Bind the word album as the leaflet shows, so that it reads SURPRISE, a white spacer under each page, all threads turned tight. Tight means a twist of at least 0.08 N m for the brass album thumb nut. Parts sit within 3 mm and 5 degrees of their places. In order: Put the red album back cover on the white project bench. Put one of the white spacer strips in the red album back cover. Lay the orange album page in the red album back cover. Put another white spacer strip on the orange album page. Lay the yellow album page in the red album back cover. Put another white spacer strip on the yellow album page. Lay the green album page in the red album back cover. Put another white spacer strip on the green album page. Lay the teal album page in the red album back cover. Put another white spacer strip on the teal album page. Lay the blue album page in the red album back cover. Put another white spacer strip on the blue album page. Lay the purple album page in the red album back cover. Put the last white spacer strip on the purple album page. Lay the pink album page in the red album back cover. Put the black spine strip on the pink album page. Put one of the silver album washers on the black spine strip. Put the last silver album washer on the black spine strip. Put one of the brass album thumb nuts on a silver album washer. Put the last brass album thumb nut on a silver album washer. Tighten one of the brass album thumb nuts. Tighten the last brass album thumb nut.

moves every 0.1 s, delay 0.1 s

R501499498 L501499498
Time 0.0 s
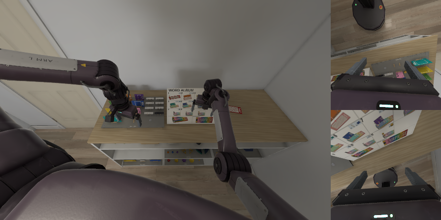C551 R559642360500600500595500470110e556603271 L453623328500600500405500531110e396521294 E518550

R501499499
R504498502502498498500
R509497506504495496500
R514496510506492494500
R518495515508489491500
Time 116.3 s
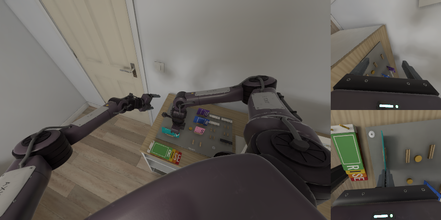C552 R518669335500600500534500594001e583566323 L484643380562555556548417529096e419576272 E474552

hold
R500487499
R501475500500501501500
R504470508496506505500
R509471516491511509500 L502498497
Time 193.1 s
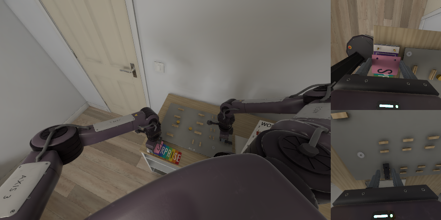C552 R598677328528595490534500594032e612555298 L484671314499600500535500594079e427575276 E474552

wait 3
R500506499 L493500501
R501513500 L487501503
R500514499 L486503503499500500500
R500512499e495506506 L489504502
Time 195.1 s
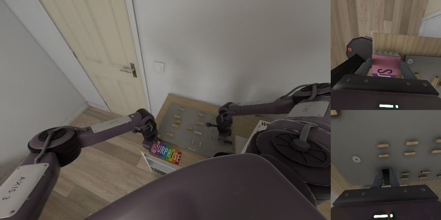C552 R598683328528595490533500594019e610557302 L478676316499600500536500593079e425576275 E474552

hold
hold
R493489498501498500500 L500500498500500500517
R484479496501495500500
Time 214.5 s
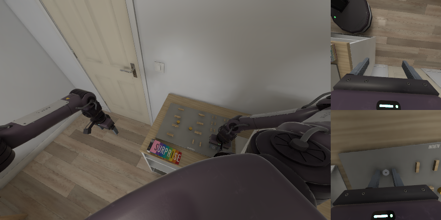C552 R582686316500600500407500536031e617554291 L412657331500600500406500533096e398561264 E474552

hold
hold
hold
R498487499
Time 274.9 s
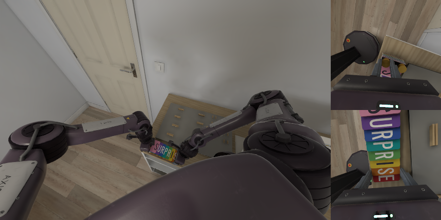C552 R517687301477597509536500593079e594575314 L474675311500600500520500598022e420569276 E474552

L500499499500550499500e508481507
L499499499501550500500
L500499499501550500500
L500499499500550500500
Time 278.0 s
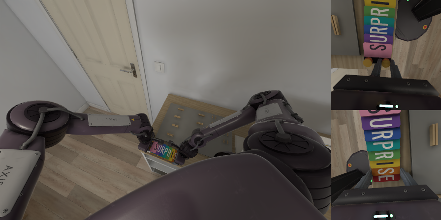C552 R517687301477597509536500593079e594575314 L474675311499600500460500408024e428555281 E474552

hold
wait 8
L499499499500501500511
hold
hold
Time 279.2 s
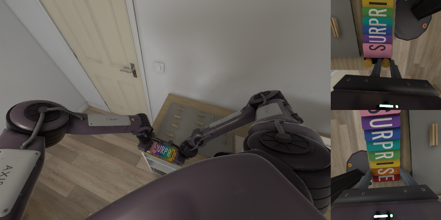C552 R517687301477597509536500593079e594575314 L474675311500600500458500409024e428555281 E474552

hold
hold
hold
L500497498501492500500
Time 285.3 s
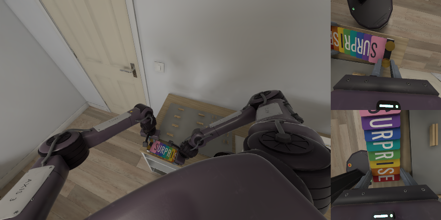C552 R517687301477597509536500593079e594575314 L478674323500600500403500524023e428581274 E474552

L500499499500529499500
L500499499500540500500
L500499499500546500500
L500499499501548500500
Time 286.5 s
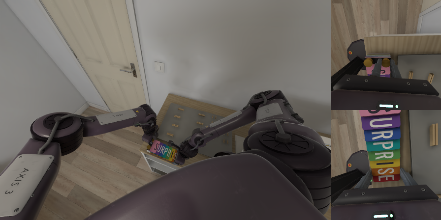C552 R517687301477597509536500593079e594575314 L478674323500600499553501585023e432564281 E474552

L499499499501548500500e502501501
L499499498500549500500e501503500
L499499498500549500500e501504500
L499499499500548500500e502501500
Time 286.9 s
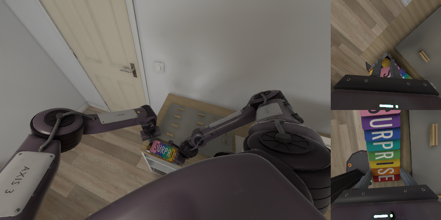C552 R517687301477597509536500593079e594575314 L478674323500600500596500527023e433562281 E474552

L500499499500549500500e502501500
L500499499500549500500e502502500
L500499499500549500500e502502500
L499500499500549500500e502500500
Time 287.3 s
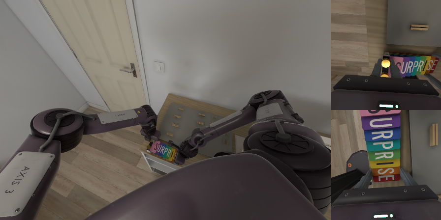C552 R517687301477597509536500593079e594575314 L478674323499600500589500454023e433563281 E474552

L499499498500548499500e501499501
L499500498500548500500e501501500
L500500499500548500500e501502499
L500500499500543500500e501501499
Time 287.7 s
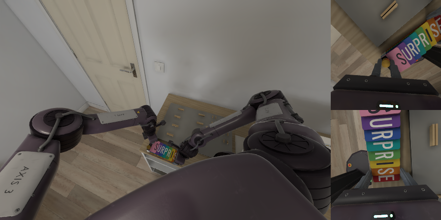C552 R517687301477597509536500593079e594575314 L478674323499600500534500406023e433562281 E474552

L500500499500535500500
L500499499500520500500e502500500
L500499499500507500500
hold
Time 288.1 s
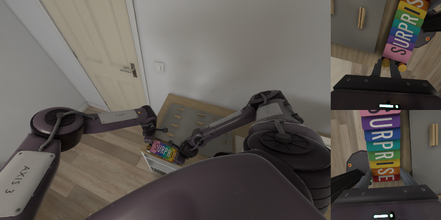C552 R517687301477597509536500593079e594575314 L478674323499600500484500401023e433562281 E474552

hold
L499499498500500500510
L499499498500500500509
hold
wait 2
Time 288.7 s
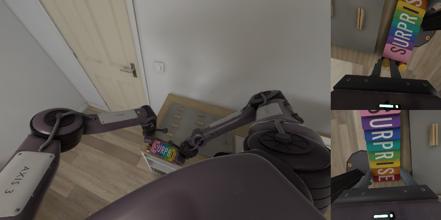C552 R517687301477597509536500593079e594575314 L478674323499600500483500401027e433562281 E474552

hold
L500500499500497500500
L500500499500484500500
L500499498500470500500
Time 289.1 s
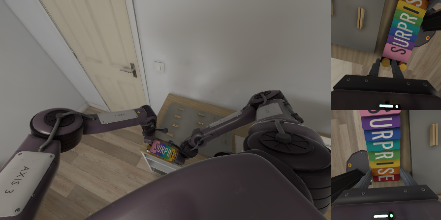C552 R517687301477597509536500593079e594575314 L478675323499600500485500401032e433563281 E474552

L499499498501459500500
L499500498501453500500
L499500499500450500500
L500499499500450500500
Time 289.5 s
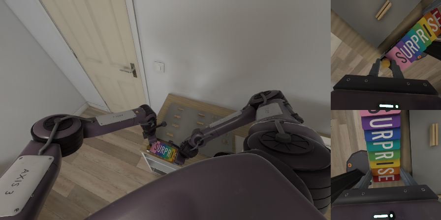C552 R517687301477597509536500593079e594575314 L478675323499600500542500409032e431568280 E474552

L500499498500450500500
L499499498500449500500
L499500498500449500500
L500500498501450500500
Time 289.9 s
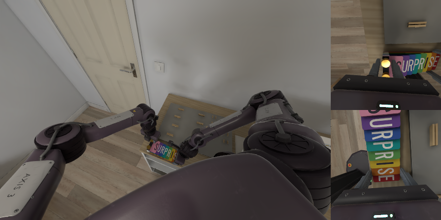C552 R517687301477597509536500593079e594575314 L478674323500600499593500464032e429575277 E474552

L500499498501450500500
L499499498500449500500
L499499499500449500500
L500500499500450500500
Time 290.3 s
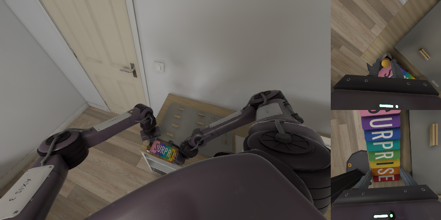C552 R517687301477597509536500593079e594575314 L478674323500600500592500540032e428581274 E474552

L500500498500450500500
L500499498500449500500e503508497
L499499498500449500500e502502500
L500499499500449500500
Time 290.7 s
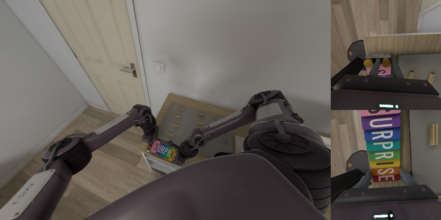C552 R517687301477597509536500593079e594575314 L478674323500600500538500593032e429586272 E474552

L500499499500450500500e503501500
L500499498500450500500e502497502
L499499499500449500500e502499501
L499499499500449500500e502501500
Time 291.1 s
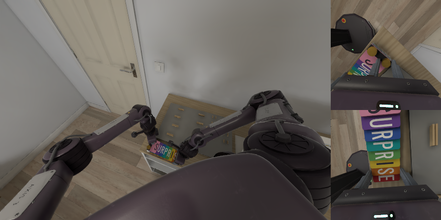C552 R517687301477597509536500593079e594575314 L479675323500600500462500593032e429586272 E474552

L499499498500449500500e502502500
L500499498500451500500e502501500
L500500498500456500500e502500501
L500499499500464500500
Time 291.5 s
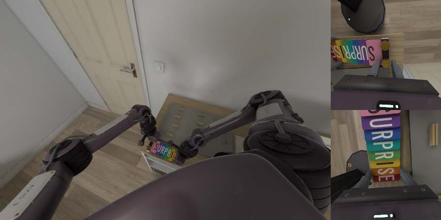C552 R517687301477597509536500593079e594575314 L478675323500600500408500540032e429587271 E474552

L499499499500479500500
hold
hold
L500499498
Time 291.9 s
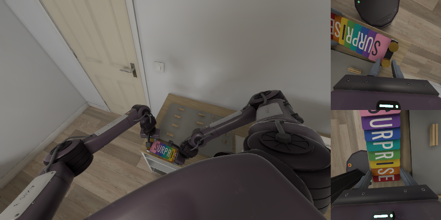C552 R517687301477597509536500593079e594575314 L478674323500600500400500506032e429588271 E474552

L500499498500500500487
hold
hold
hold
hold
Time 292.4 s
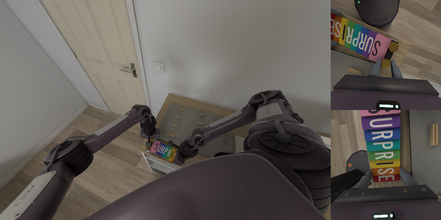C552 R517687301477597509536500593079e594575314 L478674323500600500400500506022e429588271 E474552

hold
L500499499501503500500
L500499499501515500496
L500499499500529500500
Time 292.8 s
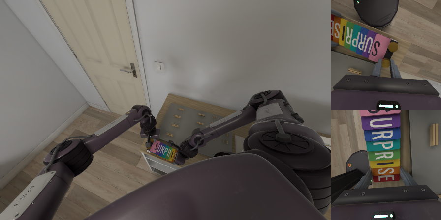C552 R517687301477597509536500593079e594575314 L478674323500600500401500511022e429588271 E474552

L500499498500540500500
L500499498500546500500
L500499498500549500500
L500499499500550500500e502485508
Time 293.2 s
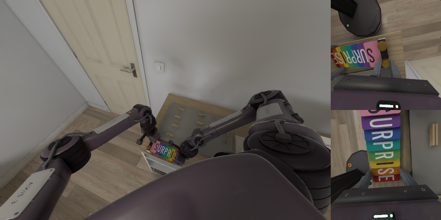C552 R517687301477597509536500593079e594575314 L478674323500600500426500567022e428584273 E474552

L500499499500550500500
L500499499500549500500
L500499499500549500500
L500499498500550500500
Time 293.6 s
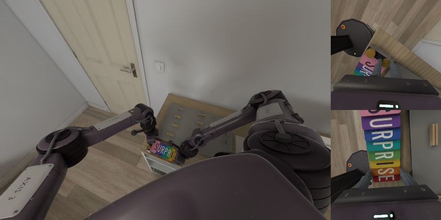C552 R517687301477597509536500593079e594575314 L478674323500600500493500600022e428579276 E474552

L500499498500550500500
L500500499500549500500e507484507
L500500499500550500500
L500499499500550500500
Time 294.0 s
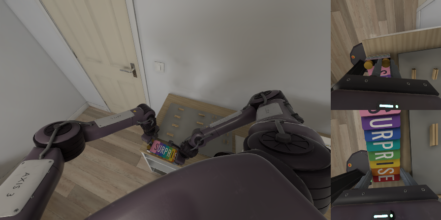C552 R517687301477597509536500593079e594575314 L479675323500600500564500577022e430572278 E474552

L499499499500549500500
L499500499500549500500
L499500499500550500500
L499500499500550500500e507490503
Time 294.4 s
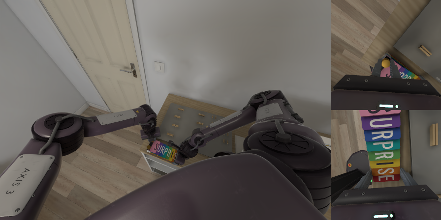C552 R517687301477597509536500593079e594575314 L478675323500600499599500512022e432566280 E474552

L499500499500550500500e504496501
L499500499500549500500e502500500
L499500499500549500500e502500500
L499500499500550500500e502501500
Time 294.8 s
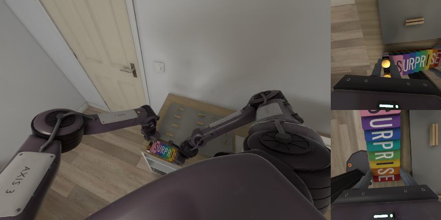C552 R517687301477597509536500593079e594575314 L478675323499600500580500440022e433563281 E474552

L499500499500550500500e502501500
L499500499500548500500e502500500
L499500499500543500500e502500500
L499500499500535500500e500503499
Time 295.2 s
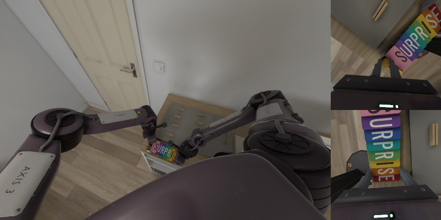C552 R517687301477597509536500593079e594575314 L478675323500600500519500402022e433563281 E474552

L499500499500520500500
L499500499500507500500
hold
hold
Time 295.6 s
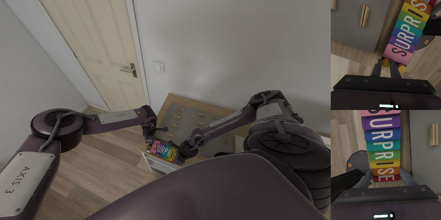C552 R517687301477597509536500593079e594575314 L478675323500600500493500400022e433563281 E474552

L499500499500499500510
hold
hold
hold
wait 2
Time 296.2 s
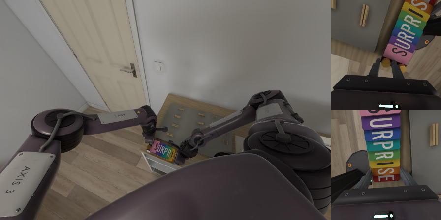C552 R517687301477597509536500593079e594575314 L478675323500600500493500400032e433563281 E474552

L500499498500498500500
L500499498500485500500
L500499498501471500500
L499499498501460500500
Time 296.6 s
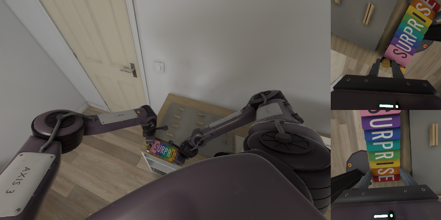C552 R517687301477597509536500593079e594575314 L478675323500600500509500400032e433564281 E474552

L499499498500453500500
L499500499500450500500
L500500499500450500500
L499499498500451500500
